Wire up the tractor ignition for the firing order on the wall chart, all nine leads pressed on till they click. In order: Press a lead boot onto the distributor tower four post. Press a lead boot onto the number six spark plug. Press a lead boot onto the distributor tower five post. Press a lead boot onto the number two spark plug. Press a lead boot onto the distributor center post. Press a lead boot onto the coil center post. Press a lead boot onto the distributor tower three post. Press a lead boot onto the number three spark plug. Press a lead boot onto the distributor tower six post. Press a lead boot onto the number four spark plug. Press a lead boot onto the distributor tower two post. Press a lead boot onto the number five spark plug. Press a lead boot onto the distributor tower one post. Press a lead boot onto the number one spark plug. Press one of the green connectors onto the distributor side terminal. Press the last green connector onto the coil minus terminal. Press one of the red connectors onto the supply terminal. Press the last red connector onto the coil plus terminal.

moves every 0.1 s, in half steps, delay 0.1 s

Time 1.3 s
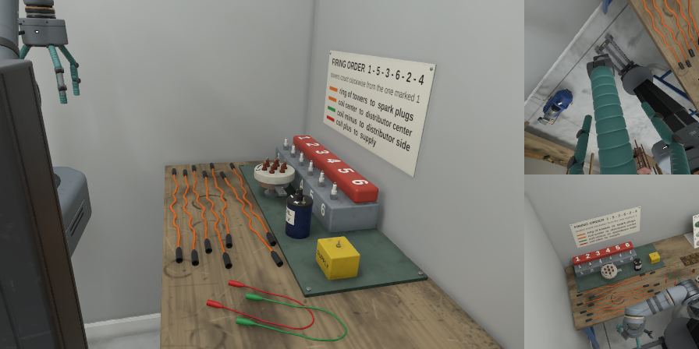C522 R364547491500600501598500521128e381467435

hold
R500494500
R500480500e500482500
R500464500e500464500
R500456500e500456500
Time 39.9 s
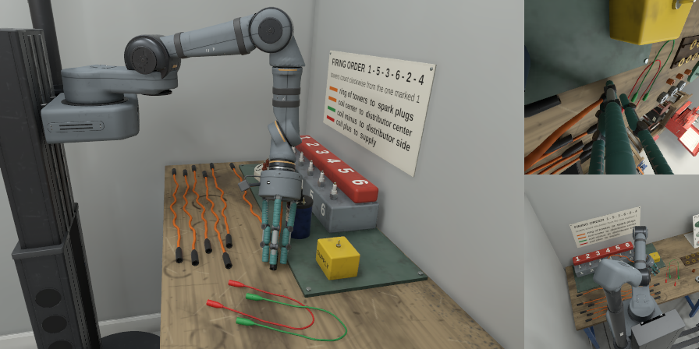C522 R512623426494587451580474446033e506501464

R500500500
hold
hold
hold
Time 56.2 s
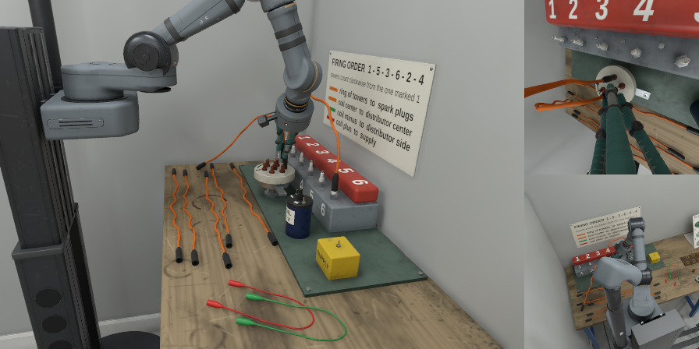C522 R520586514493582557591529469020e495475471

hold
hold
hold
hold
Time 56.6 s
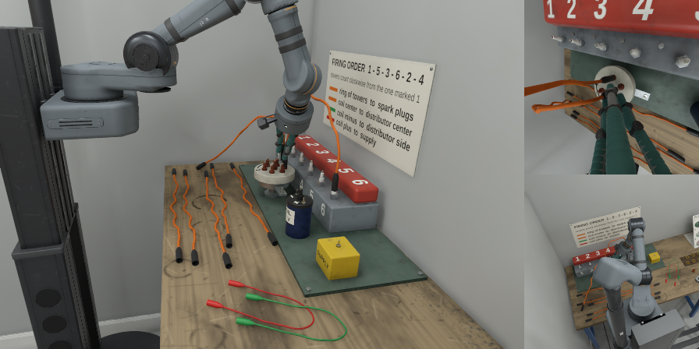C522 R520587514493582557591529469020e496476471

R498506498
R498512498
R498518498
R500522498
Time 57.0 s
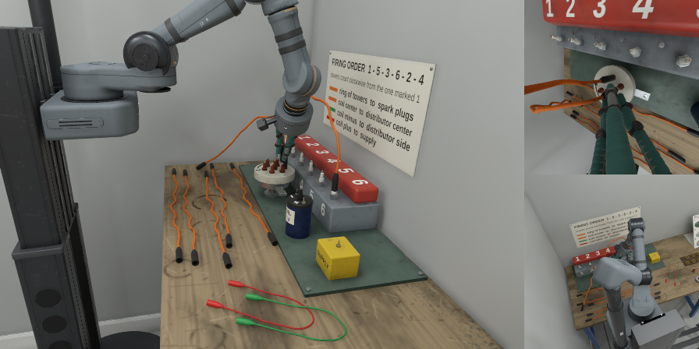C522 R520588514493582557591529469020e496476471

R500516502
R500508504
hold
R498502498
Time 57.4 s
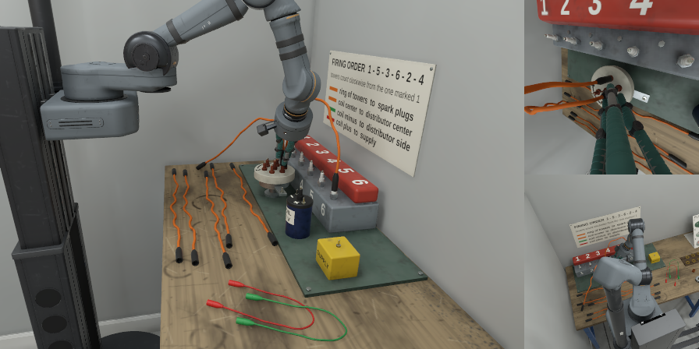C522 R520591514493582557591529469020e498479472

R500506498
R500508498
R500506500
hold
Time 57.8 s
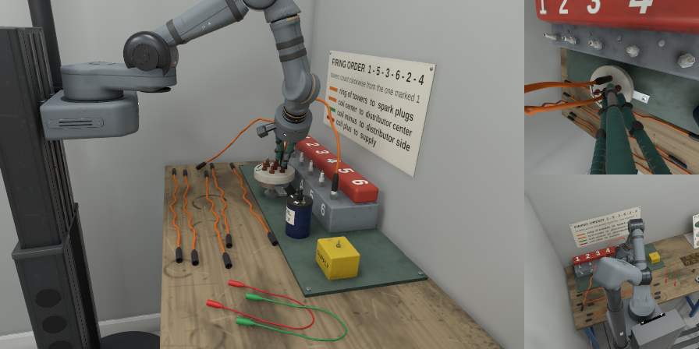C522 R520592514493582557591529469020e498480471

R500502500
hold
hold
R500508500
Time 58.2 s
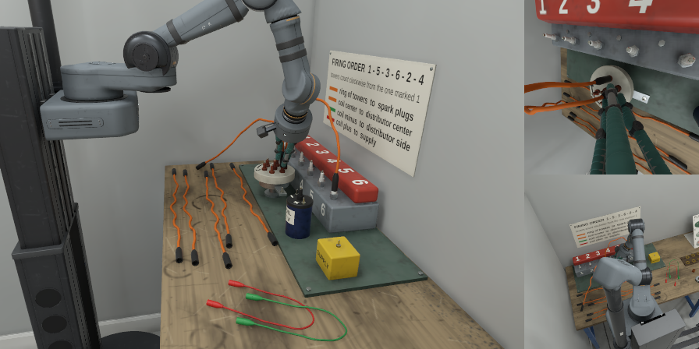C522 R520593514493582557591529469020e498480471

R498514500
R498518502
R499522504
R499522506
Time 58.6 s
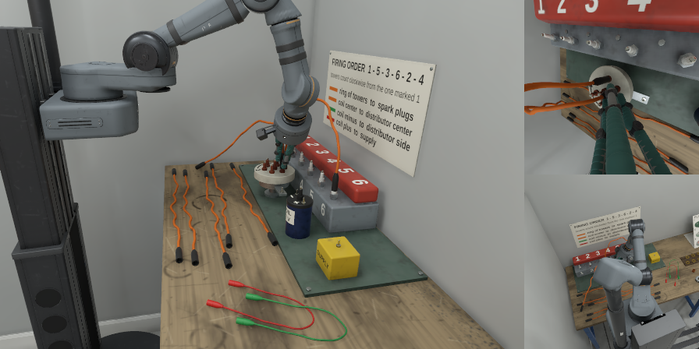C522 R520594514494581558591529469020e499481471

R499526504
R499530504
R496534502
R498532502
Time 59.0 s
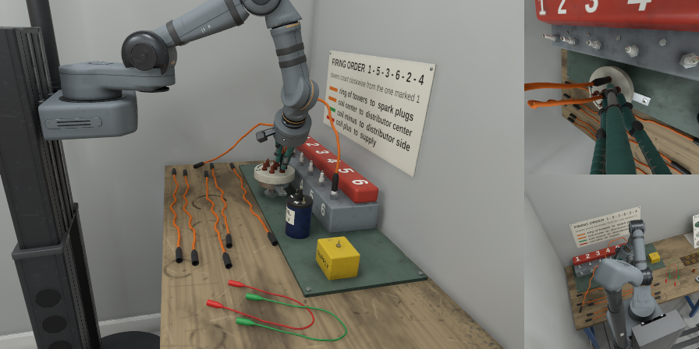C522 R520595515494580560590530469020e500483471

R500526504
R501526506
R499524506
R499520504
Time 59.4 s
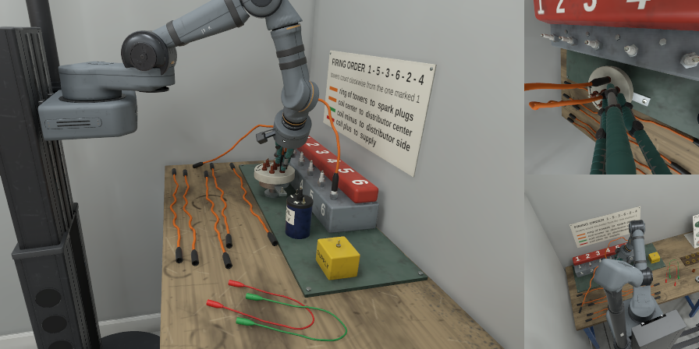C522 R520596515494580560590530470020e500484471

R500516500
R500510498
R500504498
hold
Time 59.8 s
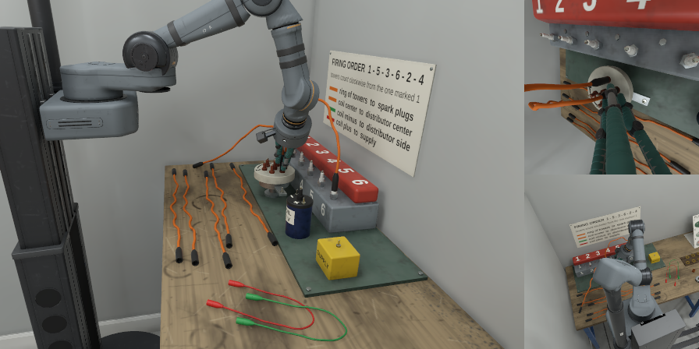C522 R520596515493581558591530469020e500483471

hold
R500504498498500500510
R500504498498500500509
hold
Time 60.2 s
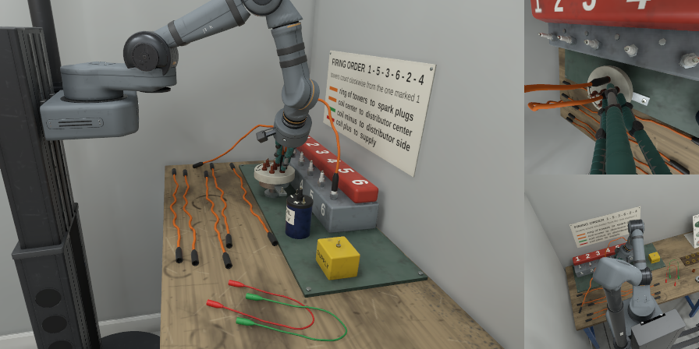C522 R520596515493581558591529469021e500482471

hold
R500496498
R500480486
R503462471498502500500
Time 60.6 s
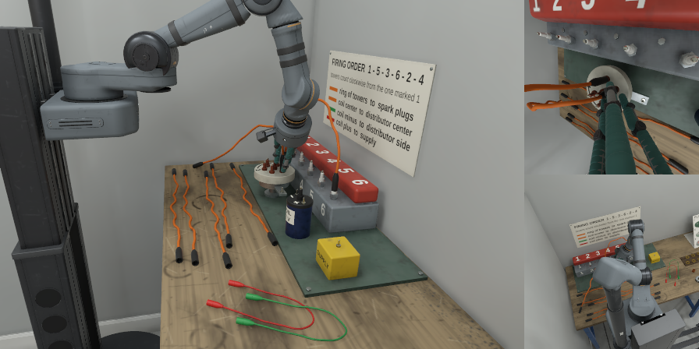C522 R519595514493582557591529469029e500482471

R498442454492510499500
R487426441484518500500
R476418438478524503500
R465422448476528505514
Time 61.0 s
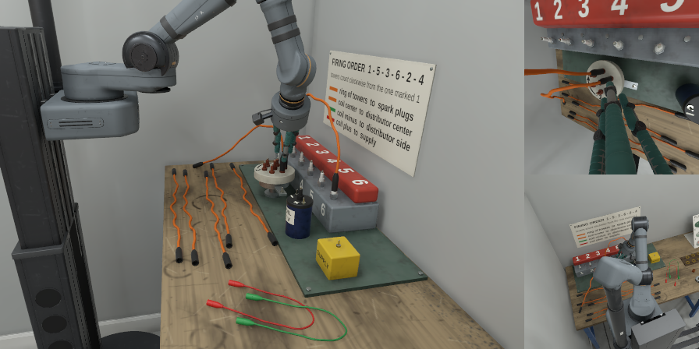C522 R518582503499586551587526458029e491470467

R449438478477530507500
R435456512479530511500
R432474537479530513500
R435484546480532515500
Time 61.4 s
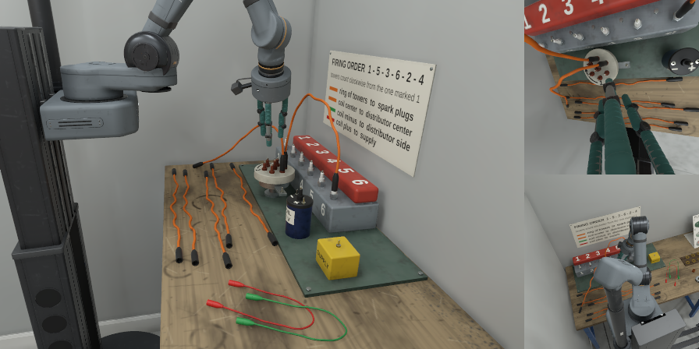C522 R507569500505593536574521436043e472454472

R439492548482532516500
R445496547484532518500
R449498547486532518500
R451500546486532518500
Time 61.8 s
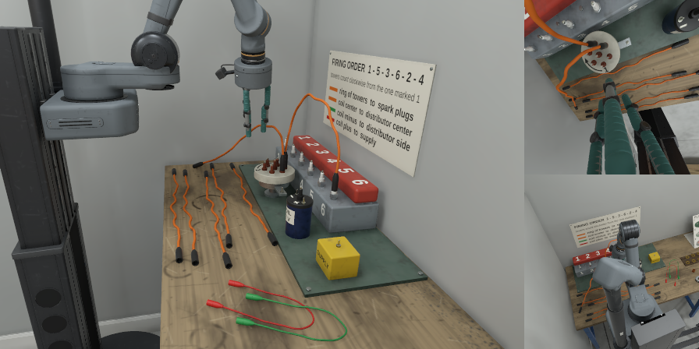C522 R495568510501597523554519418043e460449485

R453502546486532518500
R457504546488532518500
R459504543488534518500
R461504543488534518500
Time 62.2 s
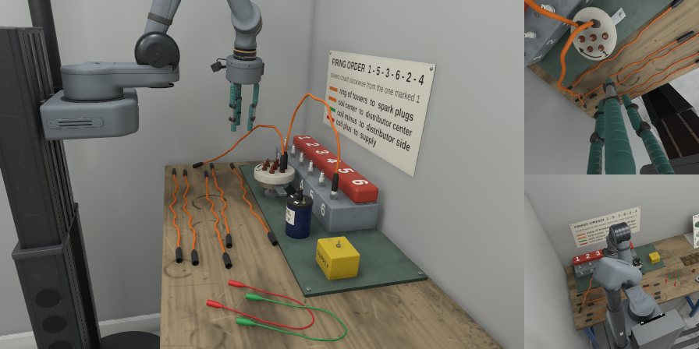C522 R485568520494599515531516406043e456448496

R461506543490534517500
R463510545490534515500
R465512545488534516500
R465512545488532516500
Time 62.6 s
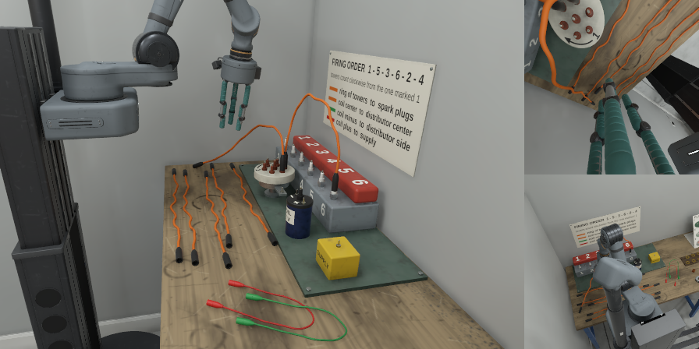C522 R477570529485598509504510401043e456450506

R467514544488532516500
R469516544488534516500
R469518544490534517500
R471520546490534517500
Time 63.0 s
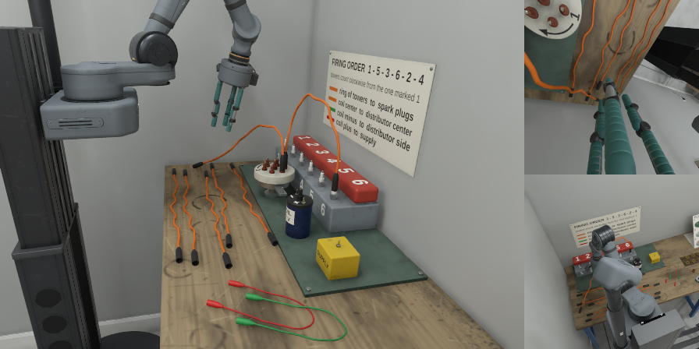C522 R469573539474597504479499402043e459453516

R471522546490534517500
R472526548492534515500
R474530550494534515500
R474534552494534517500
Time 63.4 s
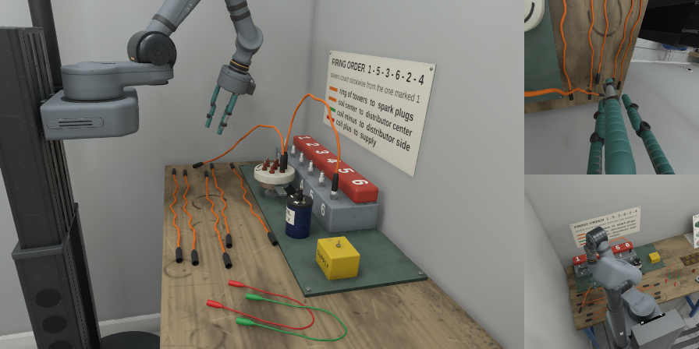C522 R463578549464593505456488411043e463459525

R475538556496534517500
R475544559498534514500
R474552564500536514500
R470558570502536514500
